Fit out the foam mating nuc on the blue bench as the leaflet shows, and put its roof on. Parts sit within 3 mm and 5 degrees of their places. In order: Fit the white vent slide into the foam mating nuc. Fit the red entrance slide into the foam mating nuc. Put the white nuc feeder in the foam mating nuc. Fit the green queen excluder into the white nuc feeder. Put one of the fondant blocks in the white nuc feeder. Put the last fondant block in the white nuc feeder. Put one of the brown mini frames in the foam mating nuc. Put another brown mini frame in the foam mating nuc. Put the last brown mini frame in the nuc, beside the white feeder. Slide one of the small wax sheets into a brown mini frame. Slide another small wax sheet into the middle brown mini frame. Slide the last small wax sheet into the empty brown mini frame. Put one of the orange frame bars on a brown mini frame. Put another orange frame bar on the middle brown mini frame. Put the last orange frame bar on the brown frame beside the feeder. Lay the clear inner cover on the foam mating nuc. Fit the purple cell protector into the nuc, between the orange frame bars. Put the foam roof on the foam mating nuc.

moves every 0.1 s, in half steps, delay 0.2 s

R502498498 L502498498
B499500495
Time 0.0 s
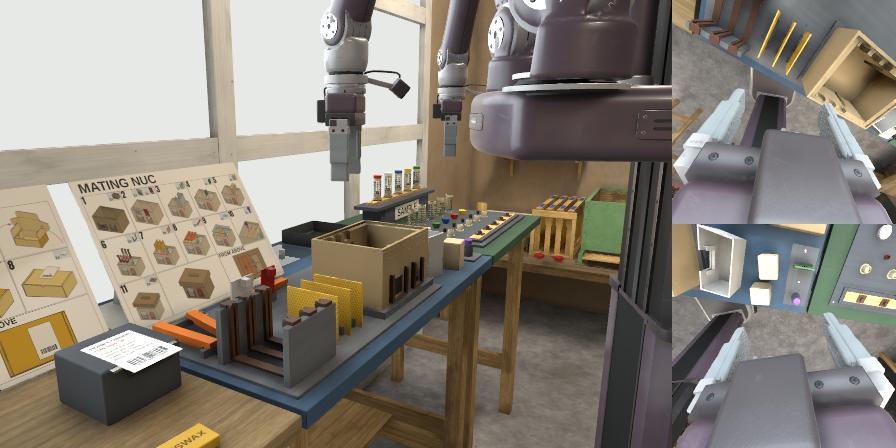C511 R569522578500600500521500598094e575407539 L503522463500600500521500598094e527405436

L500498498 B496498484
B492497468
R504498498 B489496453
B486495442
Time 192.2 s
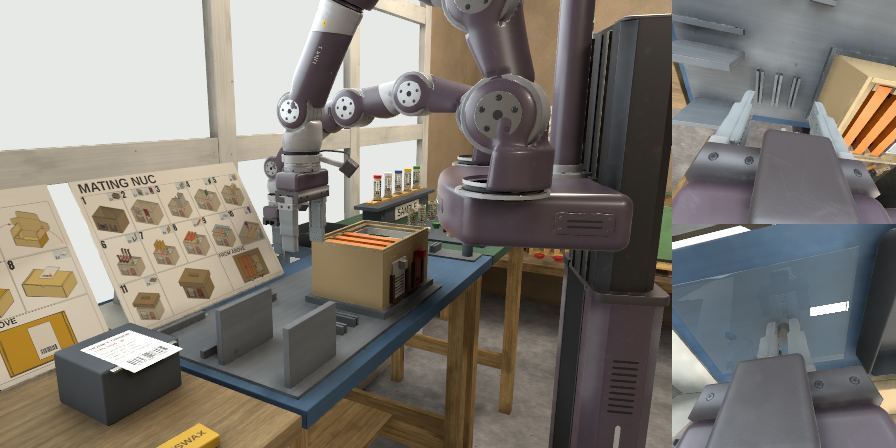C511 R459589592500600500552500585015e509493563 L485553471500600500553500585070e518438453

hold
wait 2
R502476498
R502450498
R504420496
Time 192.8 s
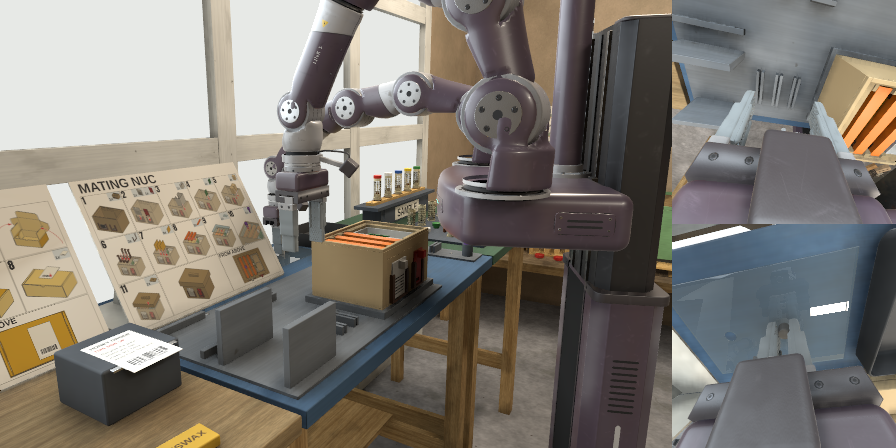C511 R459589592500600500552500585015e509493563 L484553471500600500553500585070e518438453

R513402491
R525396482
R540402473
R557418462
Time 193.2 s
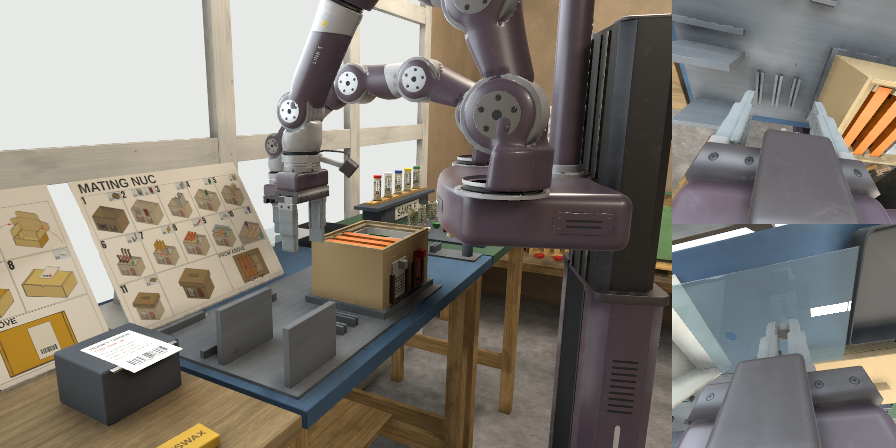C511 R461572591499600500552500585015e511479562 L484553471500600500553500585070e518438453

R571434453
R575454451
R569472452
R557486460
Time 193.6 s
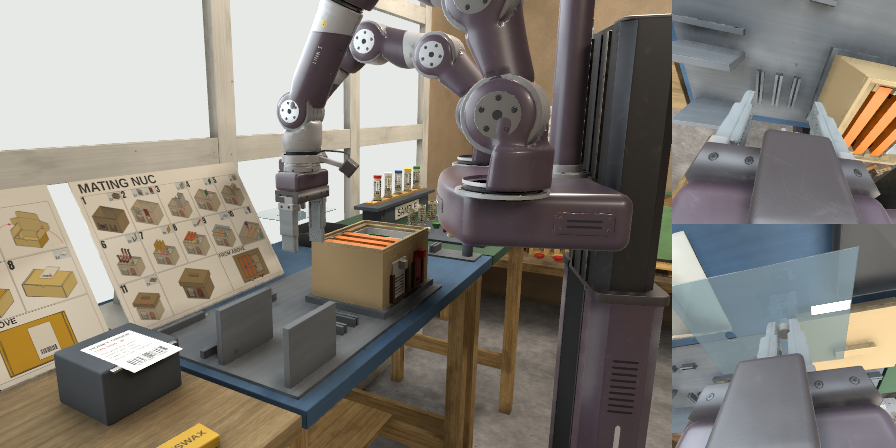C511 R473556583499600500553500585015e520457557 L485553471500600500553500585070e518438453

R548492465 L500500500
R557494454
R570492438
R575488425
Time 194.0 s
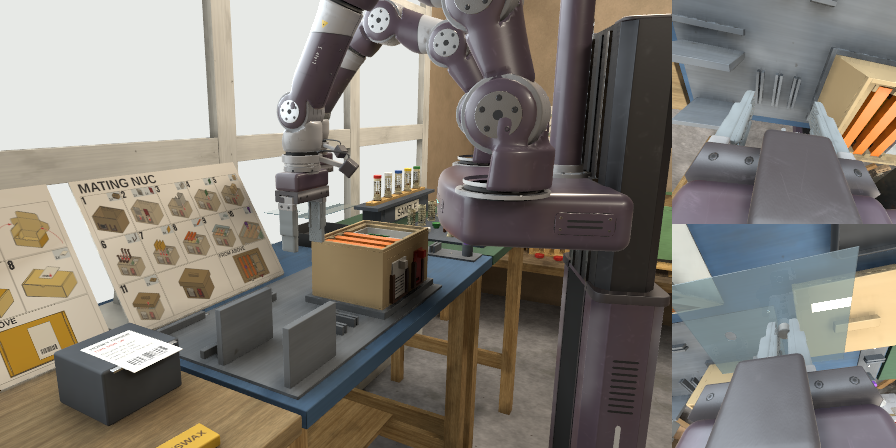C511 R487554573499600500552500585015e529445550 L484554471500600500553500585070e518438453

R570488414
R558490408
R548492405
R541492400
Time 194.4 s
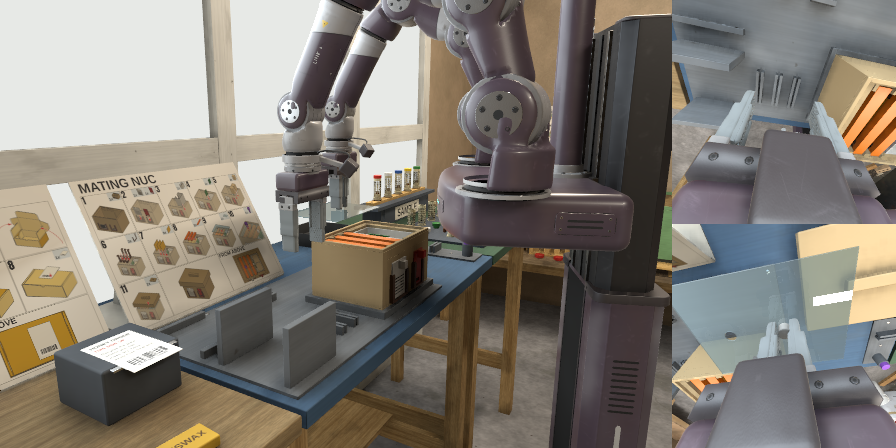C511 R500552558499600501553500585015e536438543 L485553471500600500553500585070e518438453

R533490396
R525490393 L502498498
R521490393498500500500
R519492397
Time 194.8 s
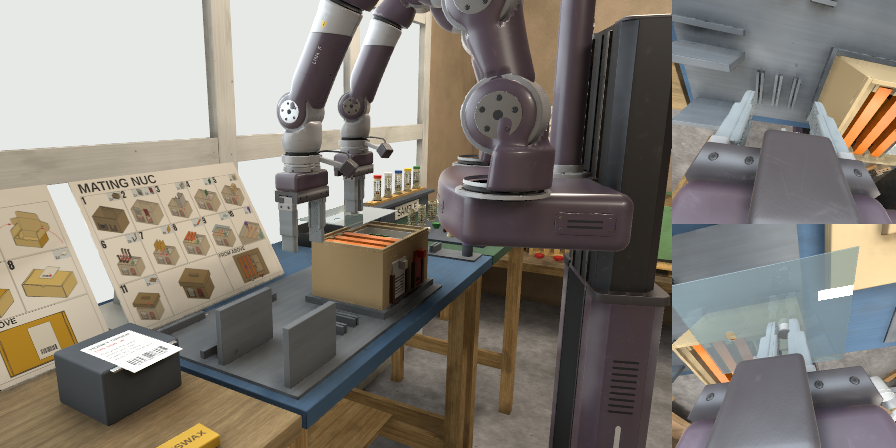C511 R509550534500600501553499585015e543432528 L484553471500600500553500585070e518438453

R518494405
R513502431
R509508458
R503506480
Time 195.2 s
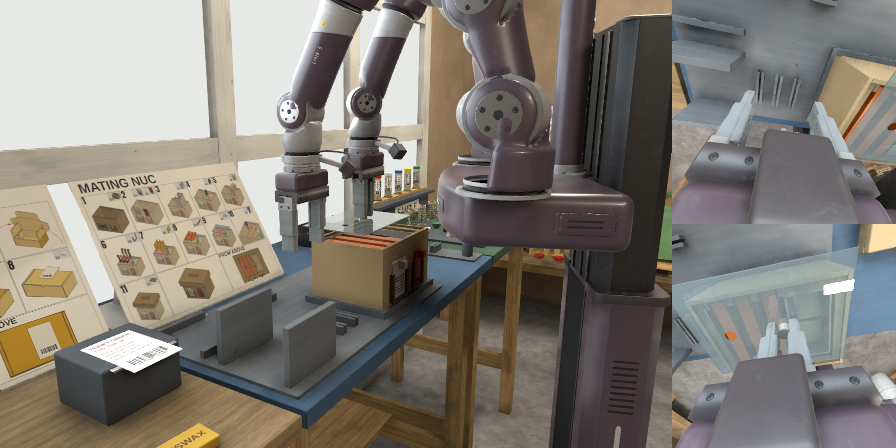C511 R512549516499600501553499585015e546431521 L484553471500600500553500585070e518438453

hold
hold
hold
hold
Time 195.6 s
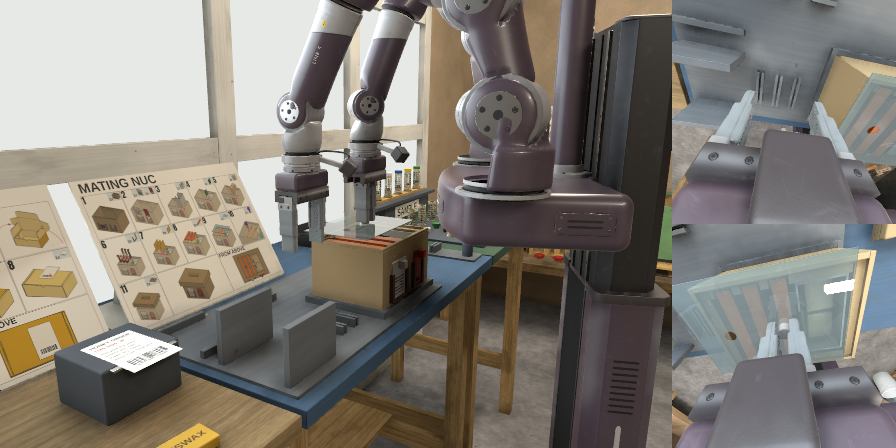C511 R512551512500600500553500585015e545432518 L484553471500600500553500585070e518438453

hold
R502500500
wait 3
R514504503
R522510505
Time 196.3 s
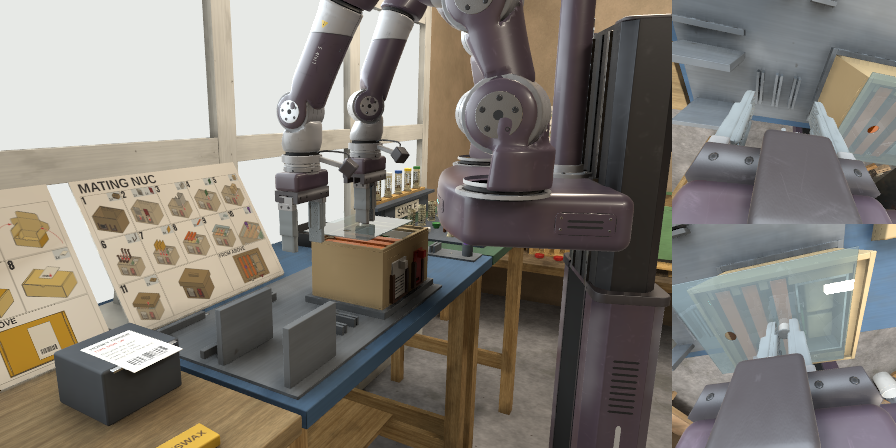C511 R512551512500600500553500585015e545432518 L484553471500600500553500585070e518438453

R526510506
R524510506500500498500
R520512505
R514512503
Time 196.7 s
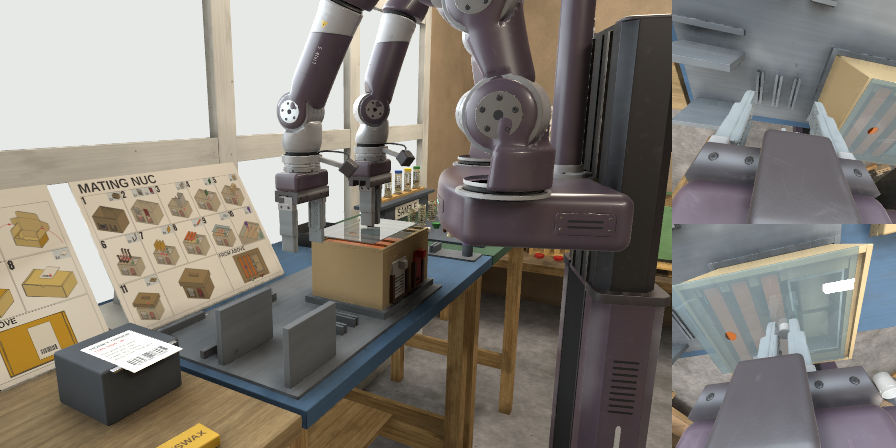C511 R516553513499600500553500585015e545432518 L484553471500600500553500585070e518438453

R508510501
R506510500
hold
hold
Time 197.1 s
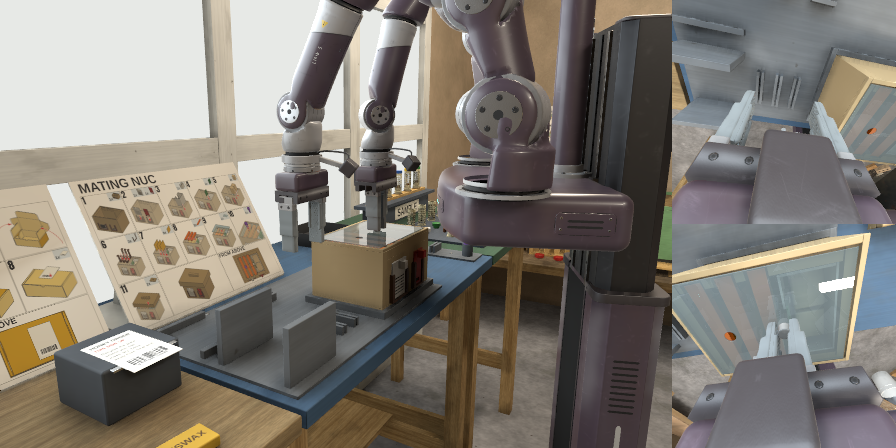C511 R519556514500600499553500585015e544434518 L484553471500600500553500585070e518438453

hold
R502500500
hold
hold
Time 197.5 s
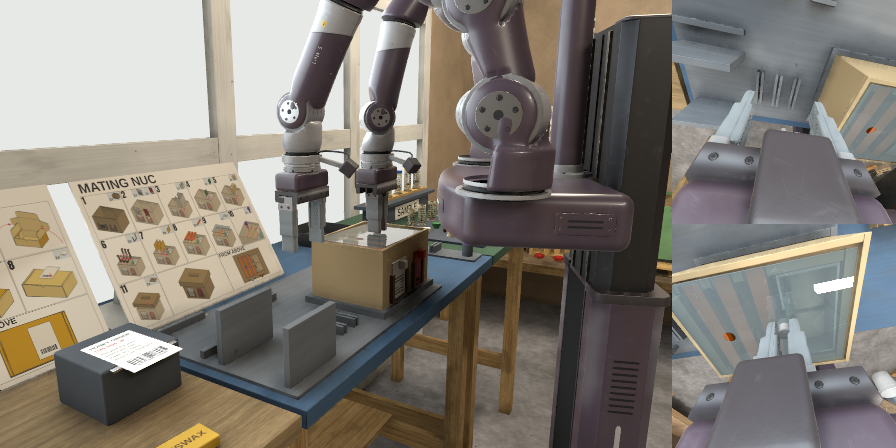C511 R519557514501600500553500585015e543434518 L484553471500600500553500585070e518438453

R500496500
hold
R502496502500498500500
hold
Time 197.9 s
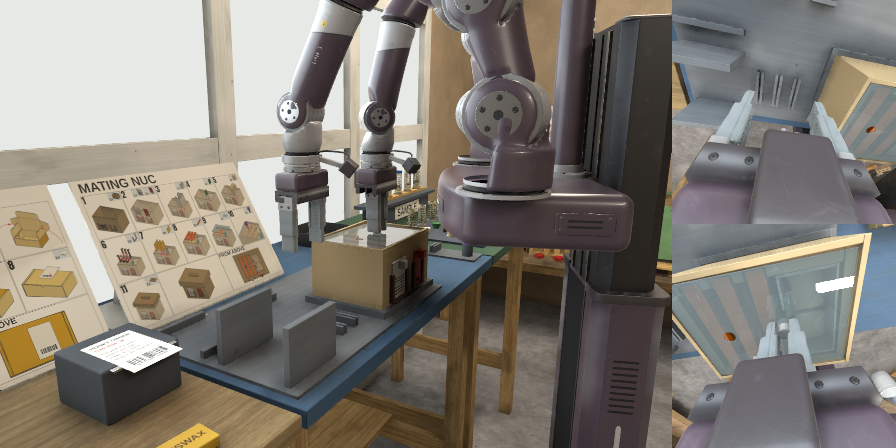C511 R519556514501600500553500585015e543434518 L484553471500600500553500585070e518438453

hold
R502500498
hold
hold
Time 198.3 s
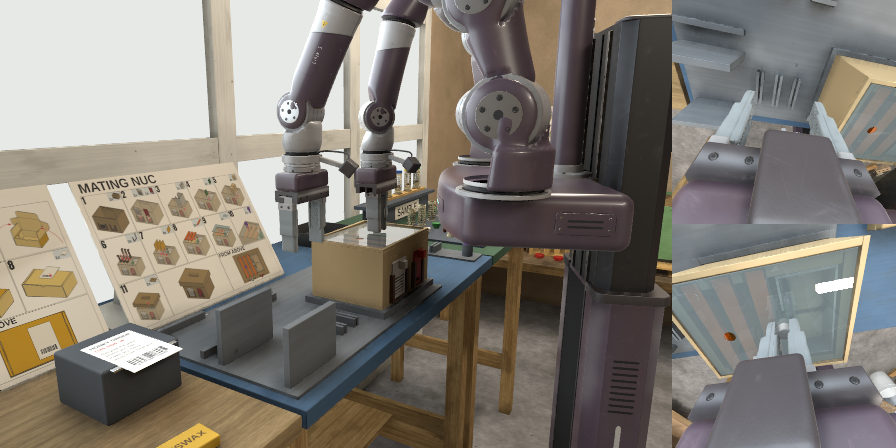C511 R519556515501600500552500586015e543434519 L484553471500600500553500585070e518438453

hold
R502498500500500502515
hold
hold
hold
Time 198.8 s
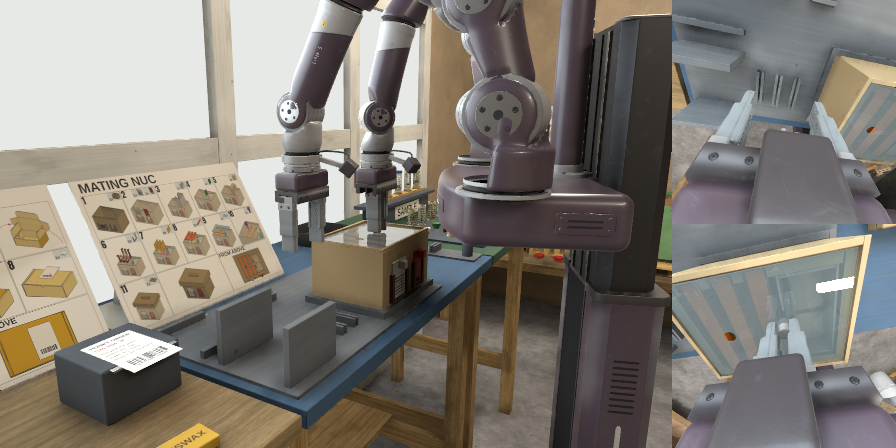C511 R519556515500600500552500586030e543434518 L484553471500600500553500585070e518438453

R502488500
R502470502
R505466514
R511476539
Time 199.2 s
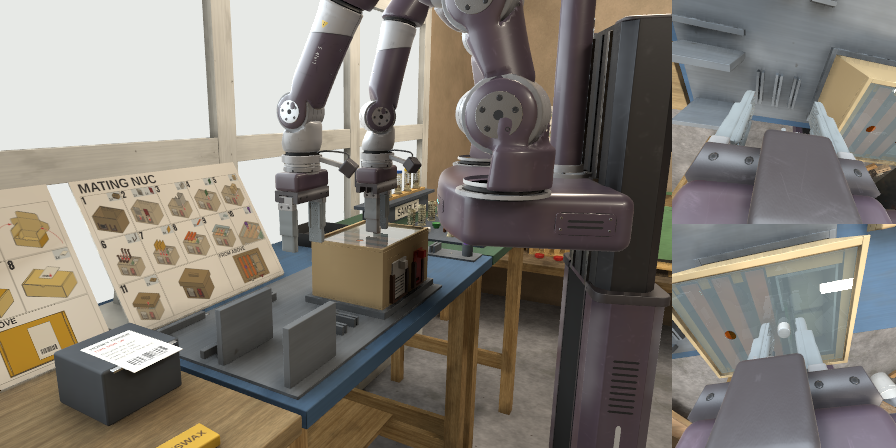C511 R519555515500600500552500586030e546432519 L484553471500600500553500585070e518438453

R518488565
R522492590e507488543 Le502500500
R525492604502500498530
R525492606
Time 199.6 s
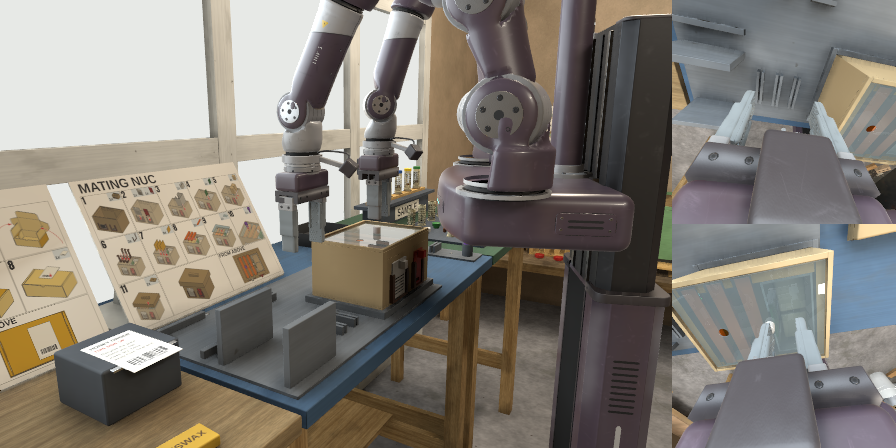C511 R521550523500600499552501586030e550430524 L484553471500600500553500585070e518438453

R527492606502500500500
R533490606
R539490605
R543492601
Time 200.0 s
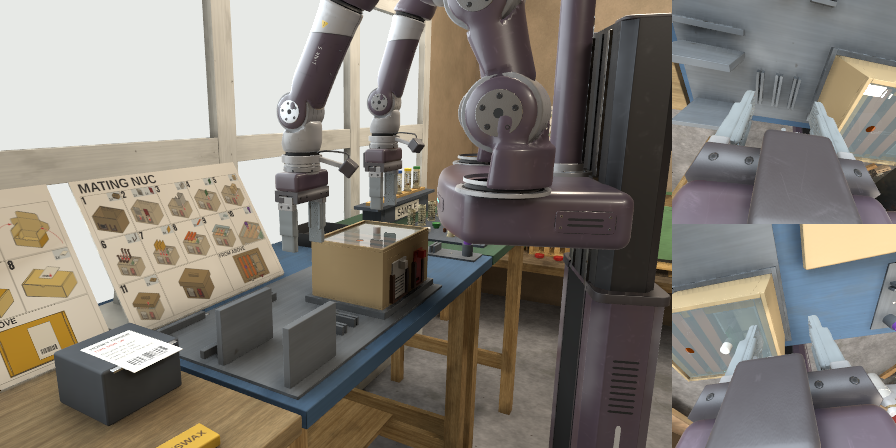C511 R525549546500600498552502586060e552428535 L484553471500600500553500585070e518438453

R552492596
R562492592504502498500
R570490587
R577490581
